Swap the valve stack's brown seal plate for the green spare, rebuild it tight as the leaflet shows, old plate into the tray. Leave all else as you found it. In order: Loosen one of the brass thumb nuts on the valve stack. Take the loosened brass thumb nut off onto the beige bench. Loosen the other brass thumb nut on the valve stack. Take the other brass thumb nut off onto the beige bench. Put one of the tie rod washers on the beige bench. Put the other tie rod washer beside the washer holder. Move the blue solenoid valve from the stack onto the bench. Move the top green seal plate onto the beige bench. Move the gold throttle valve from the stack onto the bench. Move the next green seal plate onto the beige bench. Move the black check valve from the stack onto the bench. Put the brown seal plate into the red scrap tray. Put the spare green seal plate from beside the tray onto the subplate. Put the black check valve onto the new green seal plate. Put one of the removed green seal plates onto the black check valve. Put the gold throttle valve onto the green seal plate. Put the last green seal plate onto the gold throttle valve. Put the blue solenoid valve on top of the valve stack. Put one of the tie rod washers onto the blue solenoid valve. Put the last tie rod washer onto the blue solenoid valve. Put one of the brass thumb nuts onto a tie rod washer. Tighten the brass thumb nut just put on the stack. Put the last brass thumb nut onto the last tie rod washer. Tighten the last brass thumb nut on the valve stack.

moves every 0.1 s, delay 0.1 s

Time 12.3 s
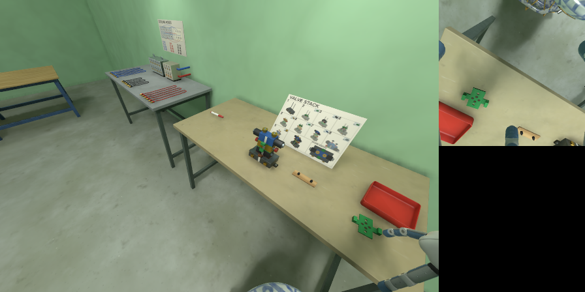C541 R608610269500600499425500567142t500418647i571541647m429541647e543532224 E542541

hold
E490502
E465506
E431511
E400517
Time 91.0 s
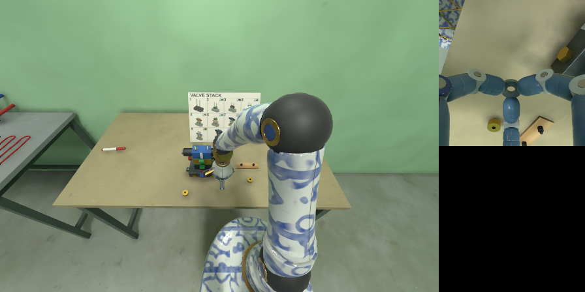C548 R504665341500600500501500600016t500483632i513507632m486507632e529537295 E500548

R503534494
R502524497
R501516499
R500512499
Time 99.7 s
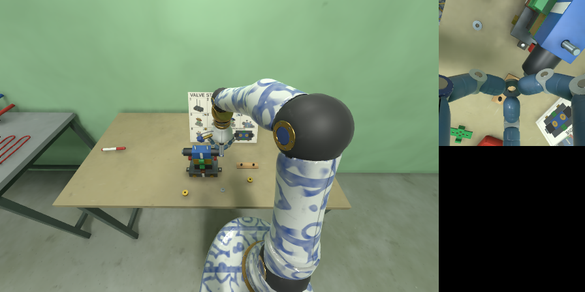C548 R506631360499600500501500600016t500484632i514507633m487507633e533535290 E500548

R538532491
R530539494500500499500
R520545497
R509549501
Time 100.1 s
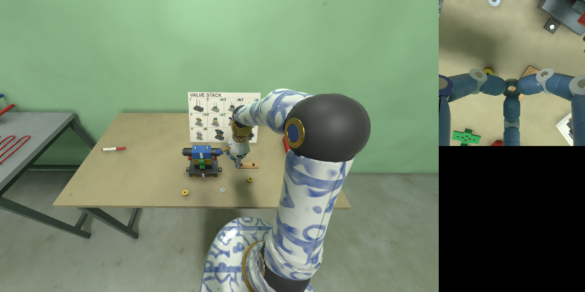C548 R522645356499600500501500600016t500484632i514507633m487508633e536535291 E500548

R501550504
R500548503
R503544501
R505535500
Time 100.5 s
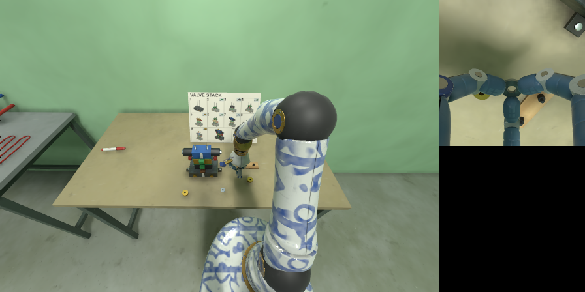C548 R524666356500600499501501600015t500484632i514507633m487508632e536542305 E500548

R504525500
R502517499
R500512499
R500509500
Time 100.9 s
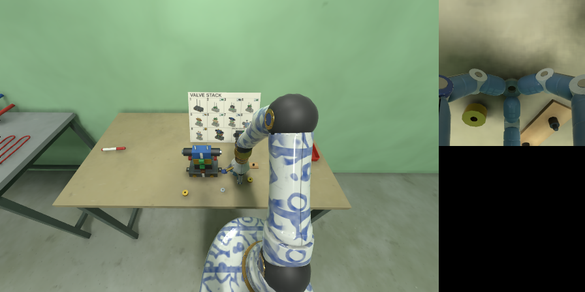C548 R526679356500600500501500600016t500484633i514507633m487508632e536548313 E500548

R500507500
hold
hold
Rt500505497i492496495m507495495
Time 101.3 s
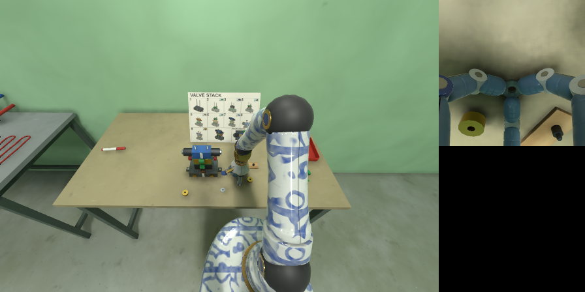C548 R526681356500600500501500600016t500484632i514507633m487508632e535549314 E500548

Rt500500501i499500500m501500500
Rt500499500i501500500m499500500
Rt500498500i502501500m498501500
R500502500t500497500i503501500
Rt500496500i503502500m497502500
Rt500495500i505503500m495503500
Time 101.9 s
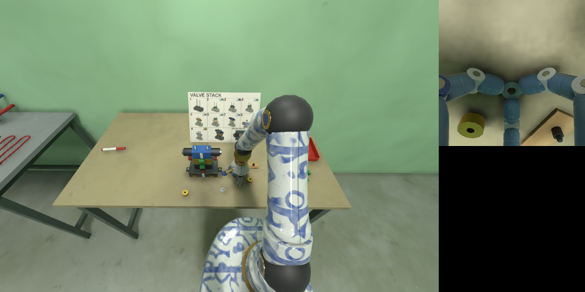C548 R526681356500600500501500600019t500482632i515508632m485508632e535549315 E500548

Rt500495501i505504501m494504501
Rt500495501m494503501
Ri503503501
R500498500m497502501
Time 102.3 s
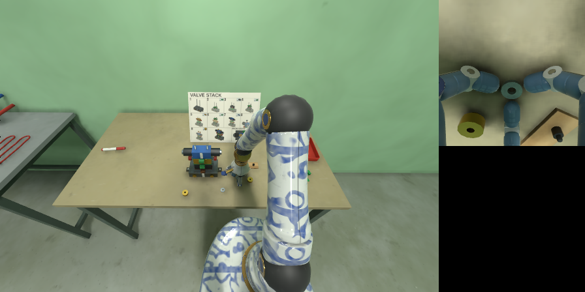C548 R526681356500600500501500600030t500477632i520511632m480511632e535549315 E500548

R500494500
R500487500t500503499i498499499m502499499
R500480500t500507497i492495496m508496496
R500480500t500502500i498499499m502499499
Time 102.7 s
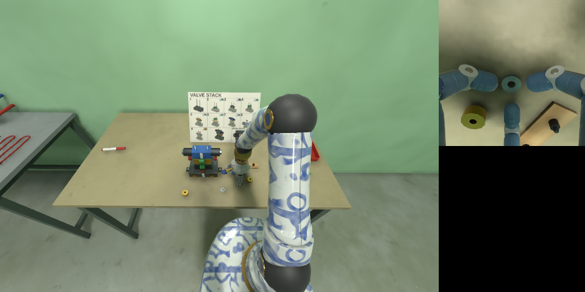C548 R526677356500600500501500600032t500476632i520512633m479512633e536548313 E500548

R500484500t500504498i494496497m506496497
R500490500t500498502i503501502m498501502
hold
R500499500
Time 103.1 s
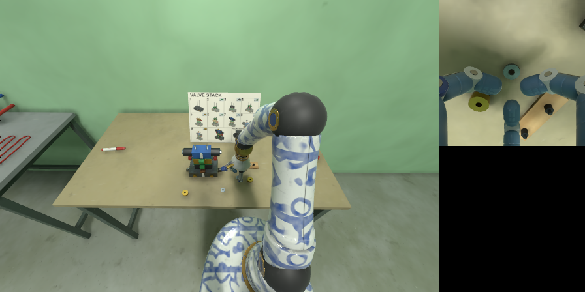C548 R526672356500600500501500600023t500479632i516509631m483510631e536544308 E500548

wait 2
Rt500498502i502502502m498501502
Rt500486510i513508511m487507511
Rt500463516i532519516m468518516
Rt500449512i545526512m455526512
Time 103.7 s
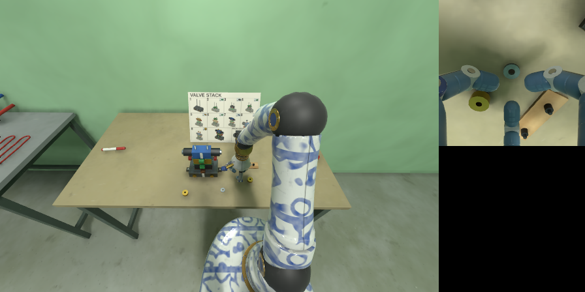C548 R526672356500600500501500600034t500475636i522513636m478512636e536544308 E500548

Rt500459505i540523504m460524504
Rt500477499m475515498
Rt500488498
hold
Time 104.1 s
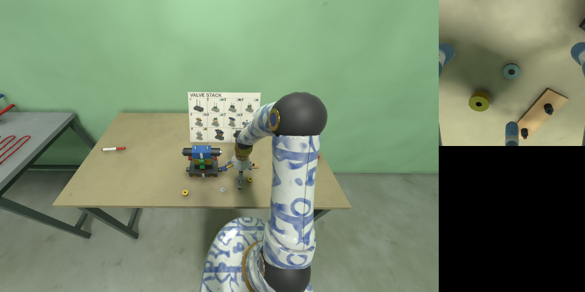C548 R526672356500600500501500600138t500425648i568539648m433539648e536544308 E500548

hold
R500491500t500510500i496498500m504497500
R500481500t500513500i491495500m509494500
R502467501t500511499i491495499m510494499
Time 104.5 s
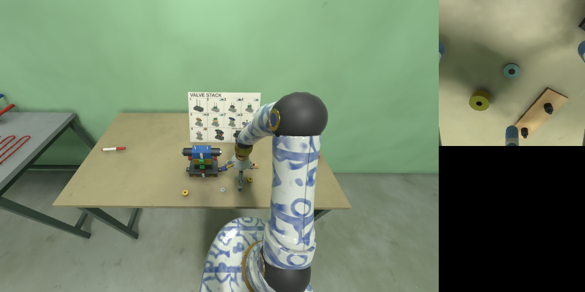C548 R526670356500600500501500600142t500420647i570540647m430540647e536543307 E500548

R506456502t500507499i492495499m509495499
R511450502t500505499i491495499m509495499
R513449503t500505500i490494500m511494500
R506449506t500505500i490494500m505497500
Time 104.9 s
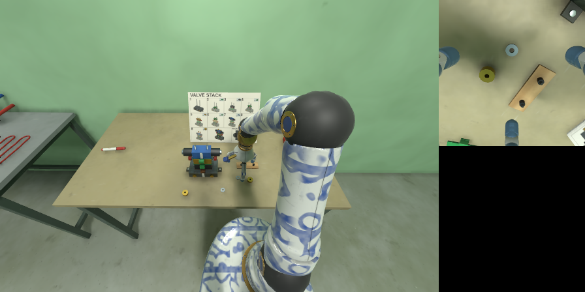C548 R528653357500600500501500600117t500434647i558534647m443533646e538537296 E500548

R495451508t500506500i495497500m505497500
R479457511t500507500i497498500m503498500
R465465514t500501500i493496500m509495500
R455474514t500516500i474485496m527485496
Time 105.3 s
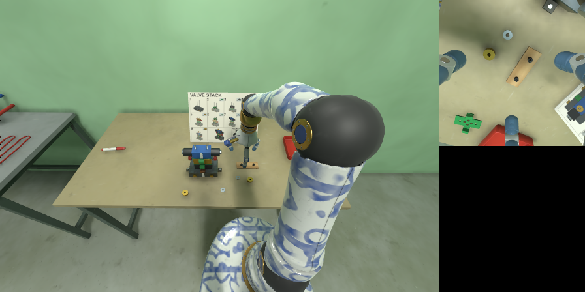C548 R526632360500600501501499600101t500440647i550529646m450529646e537534288 E500548

R451480514t500501500i500500501m500500501
R449484514t500501500i506503501m494504501
R448488514i514508501
R448492514
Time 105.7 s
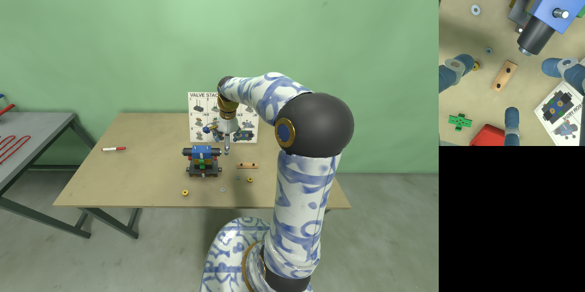C548 R506622366500600500501500600085t500446647i542524647m458524647e532536293 E500548

R449497513e484515525
R457508511
R468520509
R483528506
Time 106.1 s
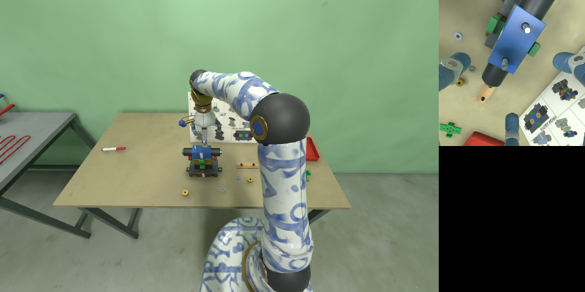C548 R485622372501600500501500600096t500444647i549528647m452528647e525542303 E500548

R495532502
R500528500
R500521500
R500516500
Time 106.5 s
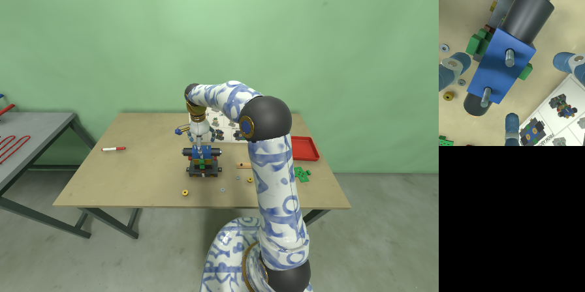C548 R480634374500600500501500600096t500444647i549528647m452528647e522546308 E500548

R501513500
R501507499
hold
R500500500
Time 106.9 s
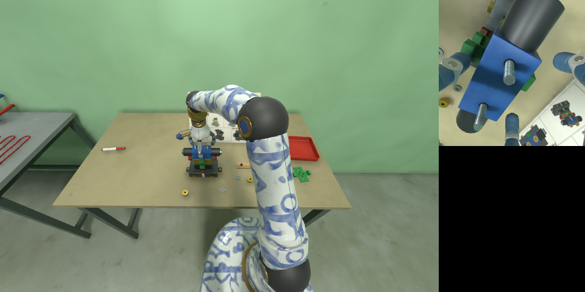C548 R481640373500600500501500600096t500444647i549528647m452528647e521547310 E500548

Rt500503500i497499500m501499500
Rt500509500i493496500m506496500
Rt500512500i489494500m509494500
Rt500510500i490494500m510494500
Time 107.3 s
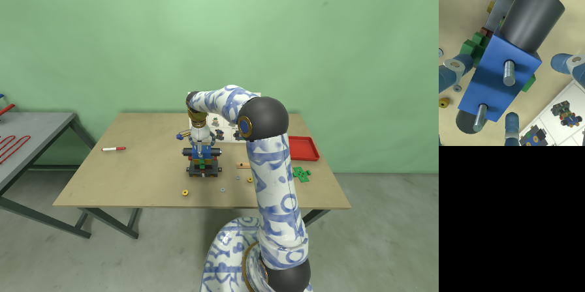C548 R481640374500600500501500600088t500449647i545526647m455526647e521547310 E500548

Rt500511500i490494500m510494500
Rt500498500i490494500m511494500
Ri490494500m511494499
Rt500497499i490494500m511494499
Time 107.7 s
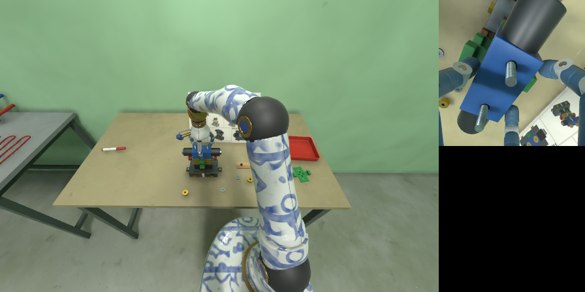C548 R480640373500600500501500600066t500453647i533519647m467519647e521547310 E500548

Ri490494500m511493500
Ri490494500m510494500
Rt500505499i495497498m504498498
Rt500522496i480489490m519489490
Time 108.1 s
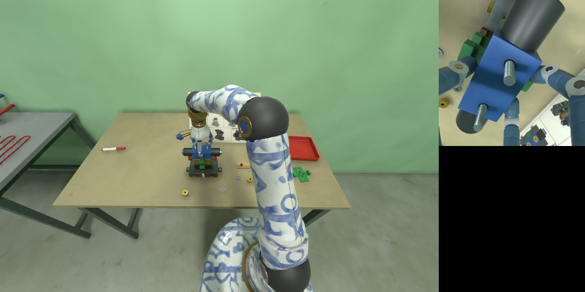C548 R481640374500600500501500600050t500451647i522513647m479512647e521547310 E500548

Rt500538488i466480474m533481474
Rt500546481i460476463m540476464
Rt500546480i472477472m529477472
Rt500549478i478476477m522476478
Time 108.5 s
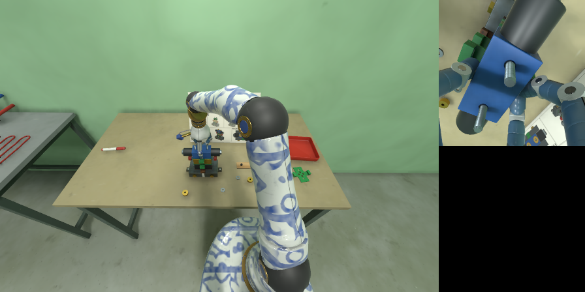C548 R481640373500600500501500600030t500455646i505511639m495511639e521548310 E500548

Rt500547479i478475477m526477473
Ri478474477
hold
R500499500t500546479i473477470
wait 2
R500495500
R500490500
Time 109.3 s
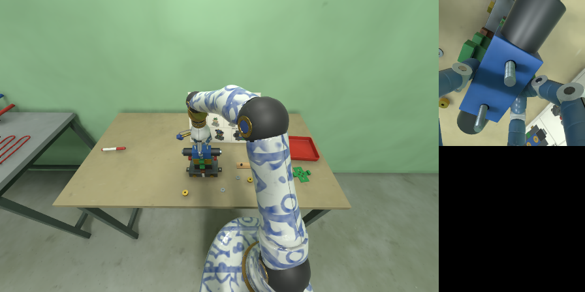C548 R481640373500600500501500600030t500456646i506511640m495511640e522547310 E500548

R500481500
R500472500
R500464500
R500463500
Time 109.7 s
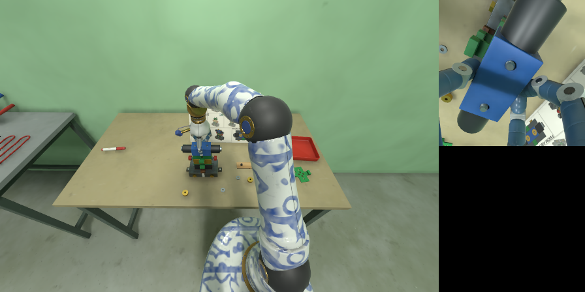C548 R481633373500600501501499600030t500456646i505511640m495511640e522546308 E500548

R500464500
R500465500
R500465500
R498467498
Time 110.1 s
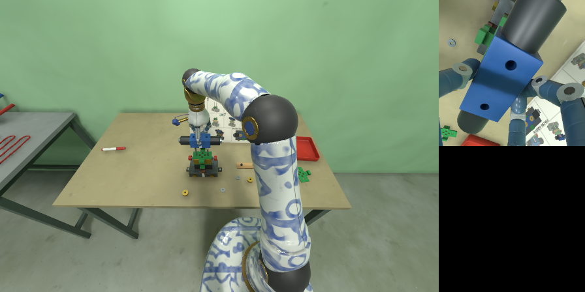C548 R481619374500600501501499600030t500456646i505511640m496511640e523544305 E500548

R487477490
R474490483499500500500
R465503477
R461512475
